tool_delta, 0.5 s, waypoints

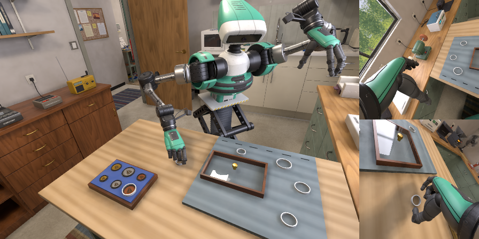R -40 541 602, 0 100 0, 36 0 -93, 36, tips 15 12 112, 15 82 112, 7 44 74, -10 40 66, -21 39 60. L 478 200 655, 0 100 0, -40 0 92, 96, tips 15 12 123, 21 -106 124, 4 -106 125, -13 -107 122, -28 -104 102. Base. Camera 564, -4 49 87, 100 8 0

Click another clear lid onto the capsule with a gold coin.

R498499522500500500499t500500500i500500500m500500500r500500500l500500500 L500500500500500500500 B500500500
